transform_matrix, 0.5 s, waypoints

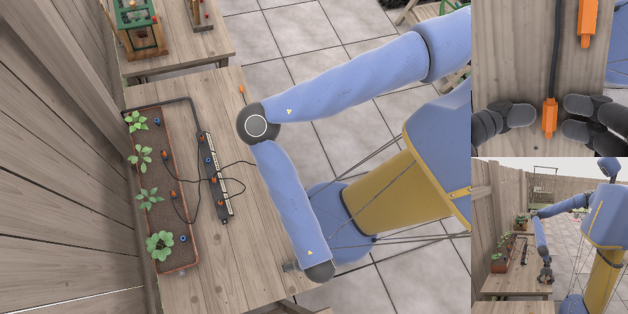R 517 81 2, 0 0 -100, -99 14 0, 27, tips 0 -26 158, 15 24 160, -15 24 160. Base. Camera 813 -18 1170, -19 -33 -93, -92 39 5
matrix: -0.135 -0.991 -0.002 0.517 -0.991 0.135 0.001 0.081 0.000 0.002 -1.000 0.002; gripper: 0.027; thumb: 0.000 -0.026 0.158; index: 0.015 0.024 0.160; middle: -0.015 0.024 0.160
base: 0.000 0.000 0.000

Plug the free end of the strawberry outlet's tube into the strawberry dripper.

matrix: -0.135 -0.991 -0.005 0.517 -0.991 0.135 0.001 0.080 0.000 0.005 -1.000 0.000; gripper: 0.014; thumb: 0.000 -0.020 0.159; index: 0.015 0.015 0.160; middle: -0.015 0.015 0.160
